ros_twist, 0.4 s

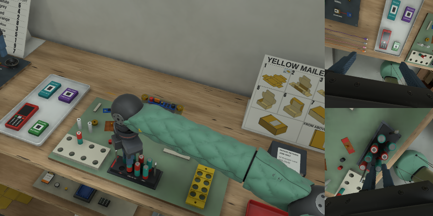R 660 -45 907, 0 0 -100, -69 -73 0, 16. L 748 477 1112, 0 0 -100, 0 -100 0, 110. Camera 122 -286 1689, 70 19 -69, 33 -94 7

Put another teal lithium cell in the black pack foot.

right_twist: {linear: {x: 0.001, y: 0.001, z: -0.010}, angular: {x: 0.01, y: -0.01, z: 0.00}}
right_gripper: {position: 0.000}
left_twist: {linear: {x: -0.002, y: 0.000, z: 0.001}, angular: {x: 0.00, y: 0.00, z: 0.00}}
left_gripper: {position: 0.110}
